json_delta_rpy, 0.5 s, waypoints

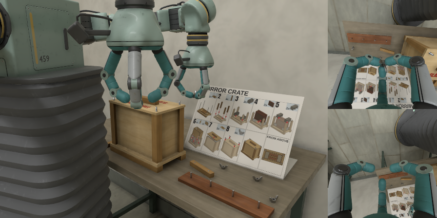R 456 -219 1158, 0 0 -100, -34 94 0, 37, tips 0 -26 133, 23 13 133, -23 13 133. L 489 119 1099, 0 0 -100, -99 -15 0, 10, tips 0 15 132, 10 -6 133, -11 -6 132. Base. Camera 625 -598 1261, -30 92 -26, 95 31 -1

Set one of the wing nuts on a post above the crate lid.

{"right": {"position": {"x": 0.0, "y": -0.1, "z": 0.0}, "thumb": {"thumb_x": 0.0, "thumb_y": -0.8, "thumb_z": 0.1}, "index": {"index_x": 0.3, "index_y": 0.1, "index_z": 0.1}, "middle": {"middle_x": -0.3, "middle_y": 0.1, "middle_z": 0.1}}, "left": {"position": {"x": 0.0, "y": -0.1, "z": 0.0}, "grip": 0.00, "thumb": {"thumb_x": 0.0, "thumb_y": -4.1, "thumb_z": -2.2}, "index": {"index_x": -2.9, "index_y": 2.7, "index_z": -2.4}, "middle": {"middle_x": 3.3, "middle_y": 3.5, "middle_z": -2.4}}, "base": {"forward": 18.0, "left": -40.8, "turn_left": 15.6}}
